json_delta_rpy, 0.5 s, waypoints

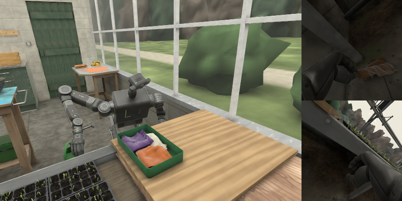R 437 -424 657, 40 -2 -92, 91 -4 40, 19, tips 15 30 124, 21 64 126, 4 63 125, -12 64 122, -28 66 110. L 287 304 241, 7 4 -100, -88 -47 -8, 0, tips 15 -34 124, 22 -48 125, 4 -46 125, -12 -47 122, -28 -49 109. Base. Camera 1496 -322 1379, -88 32 -36, 36 93 -4

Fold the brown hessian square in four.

{"right": {"position": {"x": 0.0, "y": 0.1, "z": -0.2}, "grip": 0.20, "thumb": {"thumb_x": 0.0, "thumb_y": 0.0, "thumb_z": -0.2}, "index": {"index_x": 0.0, "index_y": 0.2, "index_z": -0.1}, "middle": {"middle_x": 0.3, "middle_y": 0.6, "middle_z": -0.3}, "ring": {"ring_x": -0.2, "ring_y": 0.2, "ring_z": 0.1}, "little": {"little_x": 0.1, "little_y": 0.1, "little_z": 0.0}}, "left": {"position": {"x": 1.8, "y": -2.9, "z": 49.4}, "rotation": {"roll": 1.0, "pitch": -1.9, "yaw": -0.4}, "thumb": {"thumb_x": 1.6, "thumb_y": -16.5, "thumb_z": -5.6}, "index": {"index_x": -2.0, "index_y": 9.9, "index_z": -4.7}, "middle": {"middle_x": 0.3, "middle_y": 3.5, "middle_z": -1.7}, "ring": {"ring_x": 0.0, "ring_y": -0.8, "ring_z": 0.0}, "little": {"little_x": -0.3, "little_y": -0.5, "little_z": 0.0}}, "base": {"forward": 0.3, "left": -0.2, "turn_left": 0.0}}
